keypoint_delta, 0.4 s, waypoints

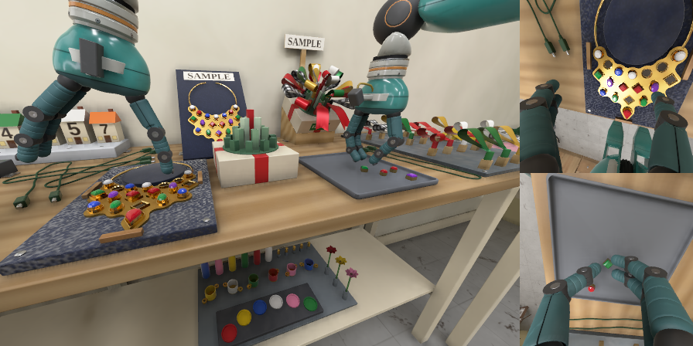R 230 117 380, 0 100 0, -50 0 87, 14, tips 0 -16 145, 12 15 147, -12 15 146. L -210 77 244, -24 97 -7, 92 25 29, 126, tips 0 75 146, 12 -74 147, -12 -74 147. Base. Head -16 23. Camera 1010, 0 38 92, 100 0 0

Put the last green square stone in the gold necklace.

R506507503501501497499501505t500501500i500500500m500500500 L500500500500500500500499500t500500500 B500500500 E501500
